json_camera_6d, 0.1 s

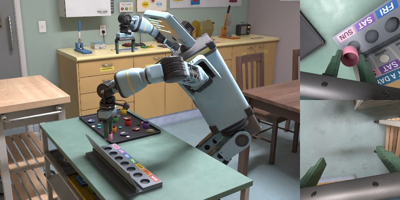R -164 -322 2298, -1 96 29, -80 17 -57, 110. L -189 153 1576, -1 96 29, -24 28 -93, 35. Base. Camera 702, 0 -96 -29
{"right": {"position": [-0.164, -0.322, 2.298], "rotation": [0.598, 0.237, -0.765, -0.801, 0.170, -0.574], "gripper": 0.110}, "left": {"position": [-0.189, 0.153, 1.576], "rotation": [0.970, 0.077, -0.231, -0.244, 0.282, -0.928], "gripper": 0.035}, "base": [0.000, 0.000, 0.000]}

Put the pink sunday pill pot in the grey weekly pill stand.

{"right": {"position": [-0.164, -0.322, 2.298], "rotation": [0.598, 0.237, -0.765, -0.801, 0.170, -0.574], "gripper": 0.110}, "left": {"position": [-0.190, 0.157, 1.565], "rotation": [0.970, 0.076, -0.231, -0.243, 0.277, -0.930], "gripper": 0.030}, "base": [0.000, 0.000, 0.000]}
